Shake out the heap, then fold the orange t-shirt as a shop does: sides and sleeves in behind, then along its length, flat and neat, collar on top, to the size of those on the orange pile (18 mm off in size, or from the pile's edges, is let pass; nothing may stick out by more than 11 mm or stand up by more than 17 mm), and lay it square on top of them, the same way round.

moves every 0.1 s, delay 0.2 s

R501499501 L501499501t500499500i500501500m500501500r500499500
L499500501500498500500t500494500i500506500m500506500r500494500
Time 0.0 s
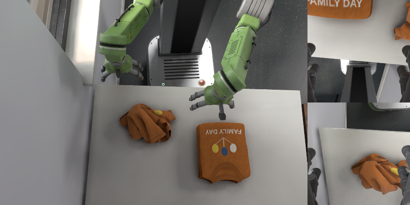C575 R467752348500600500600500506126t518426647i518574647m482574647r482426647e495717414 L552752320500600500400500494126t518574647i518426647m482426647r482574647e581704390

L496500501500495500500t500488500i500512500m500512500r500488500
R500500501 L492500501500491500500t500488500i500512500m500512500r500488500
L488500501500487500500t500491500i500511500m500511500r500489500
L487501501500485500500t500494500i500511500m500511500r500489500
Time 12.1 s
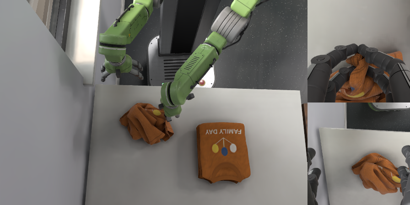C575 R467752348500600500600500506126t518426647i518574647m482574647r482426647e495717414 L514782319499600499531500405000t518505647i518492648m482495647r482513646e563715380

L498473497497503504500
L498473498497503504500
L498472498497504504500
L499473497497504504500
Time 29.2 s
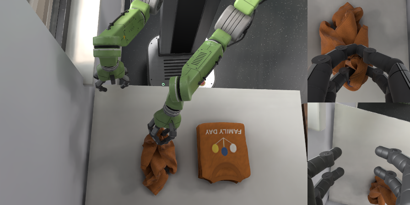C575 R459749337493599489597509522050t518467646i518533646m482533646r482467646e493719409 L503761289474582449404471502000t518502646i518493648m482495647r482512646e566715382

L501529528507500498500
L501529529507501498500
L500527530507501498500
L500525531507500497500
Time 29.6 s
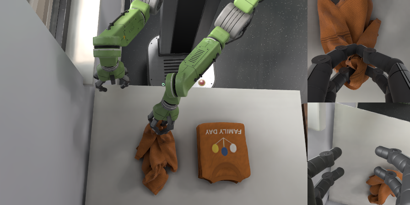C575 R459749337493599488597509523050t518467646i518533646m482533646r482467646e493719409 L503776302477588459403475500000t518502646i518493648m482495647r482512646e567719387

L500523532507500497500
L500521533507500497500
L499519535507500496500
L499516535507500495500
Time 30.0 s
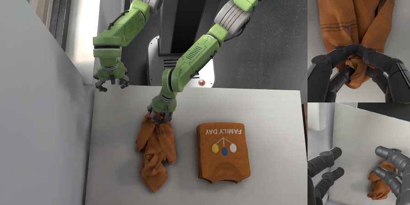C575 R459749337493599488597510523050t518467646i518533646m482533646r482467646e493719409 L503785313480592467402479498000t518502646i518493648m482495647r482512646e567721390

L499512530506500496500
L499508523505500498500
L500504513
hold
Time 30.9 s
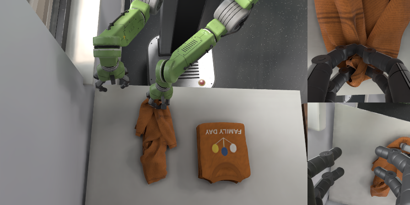C575 R459749337493599488597510523050t518467646i518533646m482533646r482467646e493719409 L502793330486597478401485496000t518502646i518493648m482495647r482512646e567722395

Lt500507499i500503495m500501496r500496497
Lt500519501i500482499m500479500r500514501
Lt500524501i500477499m500475499r500519501
Lt500523502m500473500r500522502
Lm500479499
Lm500485499r500505500
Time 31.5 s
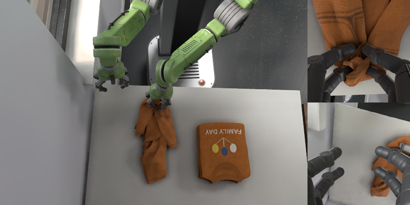C575 R459749337493599488597510523050t518467646i518533646m482533646r482467646e493719409 L502793330486597478401485496027t518521646i518478646m482478646r482524646e567722395

Li500498501r500499500
Lm500496500
Lt500497499i500502500m500500501r500497500
Lt500493498i500508498m500509500r500493498
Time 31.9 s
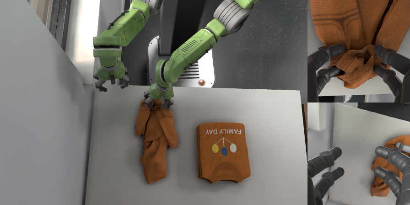C575 R459749337493599488597510523050t518467646i518533646m482533646r482467646e493719409 L502793330486597478401485496044t518531647i518470646m482461645r482532647e567722395

Lt500491498i500511498m500514500r500490498
Li500508498m500511499r500492498
Li500504500m500506500r500496500
hold
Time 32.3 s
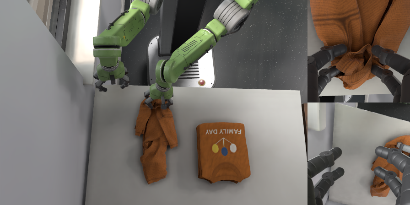C575 R459749337493599488597510523050t518467646i518533646m482533646r482467646e493719409 L502793330486597478401485496033t518525645i518476645m482467646r482526645e567722395

L500499500t500499501i500499501m500500501r500501501
Lt500500501m500499501
Lm500498501r500502501
Li500499501r500501501
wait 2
L501495501500500499500
L501490501501500499500
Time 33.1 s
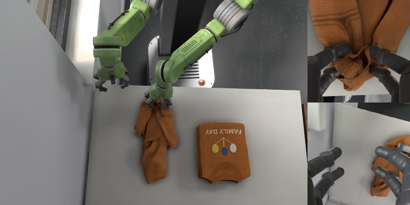C575 R459749337493599488597510523050t518467646i518533646m482533646r482467646e493719409 L501793330486597478401485496027t518522646i518478646m482471647r482524646e567722395

L501482500502500499500
L502477499502500499500
L502475497503500498500r500501500
L503477497504499497500t500506501i500494500m500502500r500504500
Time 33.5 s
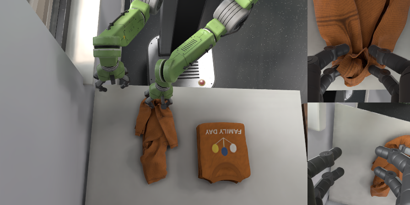C575 R459749337493599488597509523050t518467646i518533646m482533646r482467646e493719409 L501788329488597480401486495027t518522646i518478646m482471647r482524646e567721394

L504479493506496497500t500509501i500491500m500499500r500506500
L505481489508493496500i500492500
L505482483509492495500
L506483478509491495500
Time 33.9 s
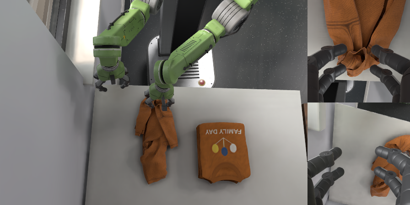C575 R459749337493599488597510523050t518467646i518533646m482533646r482467646e493719409 L503779327492599486401490491039t518528647i518472646m482471647r482528647e564718391

L507487479508492495500
L506491483506494496500
L504495491504497498500
L503496497
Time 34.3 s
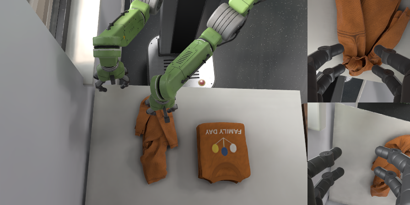C575 R459749337493599488597510523050t518467646i518533646m482533646r482467646e493719409 L505774319499600498402499479045t518530647i518470646m482470647r482530647e558709380

R501499502 L502498501
hold
Lt500498500i500501500m500501500r500499500
L501503501t500494500i500505500m500505500r500495500
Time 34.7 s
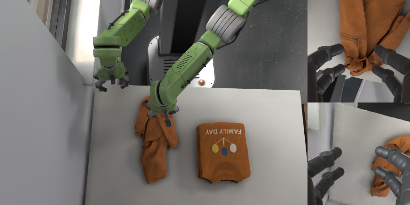C575 R459749337493599488597510523050t518467646i518533646m482533646r482467646e493719409 L506773318500600500403500477045t518530647i518470646m482470647r482530647e557706376

L501507501499499500500
L502513502t500494500i500505500m500505500r500495500
L502517503500498500500t500496500i500505500m500505500r500495500
L503520504500498500500t500499500i500501500m500501500r500499500
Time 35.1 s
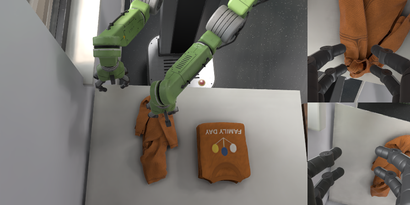C575 R459749337493599488597509523050t518467646i518533646m482533646r482467646e493719409 L506776318500600500403500477034t518524647i518474646m482474647r482526646e557707376

L503520503500498501500t500494498i500508498m500509498r500492498
L503520503499498501500t500499500i500502500m500502500r500498500
L503520502t500495499i500506499m500506499r500494499
L502517502500498500500t500502501i500499501m500498501r500501501
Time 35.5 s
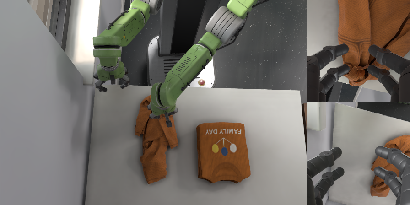C575 R459749337493599488597510523050t518467646i518533646m482533646r482467646e493719409 L507783319500600500403500474026t518520646i518478646m482479646r482521646e557709376

L502513502
L502508502
L502503501499500501500
L501499501
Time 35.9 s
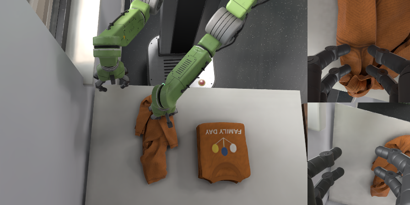C575 R459749337493599488597510523050t518467646i518533646m482533646r482467646e493719409 L508790319500600500404501472025t518521647i518479646m482479646r482520646e557710376

hold
hold
hold
hold
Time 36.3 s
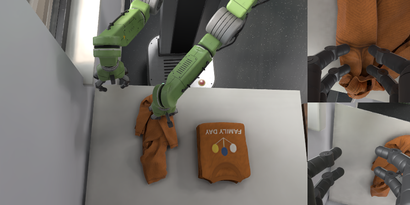C575 R459749338493599488597510523050t518467646i518533646m482533646r482467646e493719409 L508790319500600499404499472026t518521647i518479646m482479647r482521646e557711377

L501500501
L501502501
L501504501
L501505501
L501504500
L501504500
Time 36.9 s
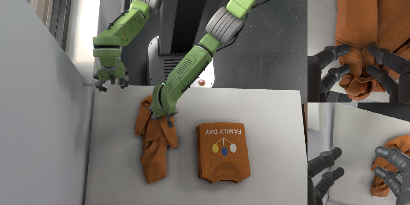C575 R459749337493599488597510523050t518467646i518533646m482533646r482467646e493719409 L508792319500600500404500472026t518521647i518479646m482479647r482521646e557711377

L501505501
L501505501
L501505501
L501505501t501500500
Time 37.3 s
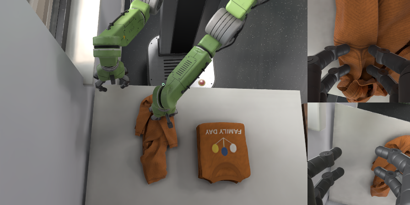C575 R459749337493599488597510523050t518467646i518533646m482533646r482467646e493719409 L508794319500600499404500472026t518521647i518479646m482479647r482521646e557711376

L501505501
L501505501r500501500
L501505502t500501500
L501499501
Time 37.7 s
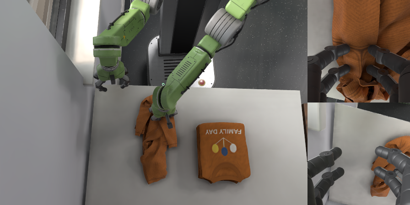C575 R459749338493599488597510523050t518467646i518533646m482533646r482467646e493719409 L508796319500600499404499472026t519521647i518479646m482479647r482521646e556711375

hold
Lt500502501r500502501
hold
hold
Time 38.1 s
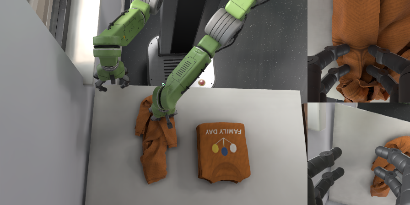C575 R459749338493599488597510523050t518467646i518533646m482533646r482467646e493719409 L508796319500600499404499472026t519521646i518479646m482479646r482521646e556710375

hold
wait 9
L502500502t500496500i500504500m500503500r500497500
Lt500495500m500505500r500495500
Lt500495500i500505500
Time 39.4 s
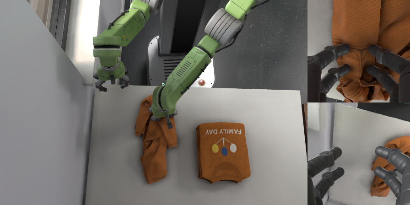C575 R459749337493599488597510523050t518467646i518533646m482533646r482467646e493719409 L508795319500600499404499472026t519521647i518479646m482479646r482521647e556711375

Lt500494500i500505500m500505500r500495500
Lt500494500i500505500m500505500r500495500
Lt500494500i500505500m500505500r500495500
Lt500493499i500506500m500505500r500494500
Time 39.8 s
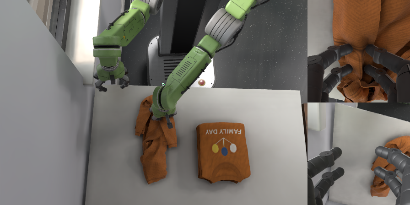C575 R459749337493599488597509523050t518467646i518533646m482533646r482467646e493719409 L508795319500600499404499472017t519517647i518483647m482483647r482517647e556711376

Lt500493499i500506500m500506500r500494500
Lt500493499i500507499m500506499r500494499
Lt500493499i500508499m500506499r500494499
Lt500498499i500508498m500507499r500494499
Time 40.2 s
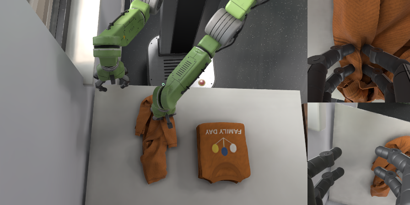C575 R459749338493599488597510523050t518467646i518533646m482533646r482467646e493719409 L508795319500600499404499472009t519511647i518486648m482487647r482512647e556711376

Li500508499r500494500
Li500504498m500506499
Lm500507499r500493499
Lm500508499r500492499
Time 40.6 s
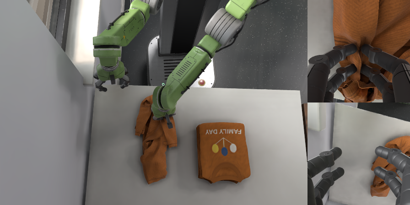C575 R459749338493599488597510523050t518467646i518533646m482533646r482467646e493719409 L508795319500600499404499472005t519511647i518490648m482490648r482509648e556711376

Lt500496499i500507498m500506497r500493497
Lt500487494i500520491m500520489r500480489
Lt500479489i500531482m500531480r500469480
Lt500476486i500535477m500536476r500464475
Li500535478r500464476
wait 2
L503495502500497500500
L506488503500493500500
